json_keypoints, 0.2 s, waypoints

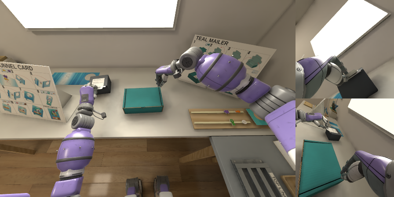R 547 -104 920, -4 4 -100, 71 70 0, 0, tips 15 43 124, 21 53 126, 4 50 125, -12 51 122. L 567 281 888, 83 9 -55, -55 -5 -84, 0, tips 15 -43 123, 21 -53 125, 4 -54 124, -12 -52 121. Base. Camera 152 -5 1329, 59 -4 -81, -7 -100 0
{"right": {"points": [551.3, -108.2, 1039.8, 539.6, -111.0, 920.0, 553.8, -96.9, 920.0], "thumb": [14.9, 43.2, 124.3], "index": [21.5, 53.5, 125.7], "middle": [4.3, 50.4, 125.2], "ring": [-12.1, 51.4, 121.7]}, "left": {"points": [467.7, 269.7, 953.7, 561.9, 280.0, 879.4, 572.8, 281.0, 896.1], "thumb": [15.3, -42.5, 123.2], "index": [21.2, -53.5, 125.3], "middle": [3.6, -53.9, 123.9], "ring": [-12.0, -52.2, 121.3]}, "base": [0.0, 0.0, 0.000]}

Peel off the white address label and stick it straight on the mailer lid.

{"right": {"points": [549.9, -108.1, 1041.0, 538.5, -110.9, 921.1, 552.7, -96.8, 921.1], "thumb": [15.0, 47.6, 122.9], "index": [21.2, 50.9, 124.8], "middle": [4.4, 49.0, 124.5], "ring": [-12.1, 51.3, 121.7]}, "left": {"points": [452.1, 267.8, 969.4, 548.1, 277.9, 897.5, 558.7, 279.0, 914.7], "thumb": [17.1, -58.4, 116.3], "index": [20.1, -38.7, 118.9], "middle": [4.5, -48.4, 121.7], "ring": [-12.1, -49.5, 120.5]}, "base": [-0.2, -0.2, 0.000]}
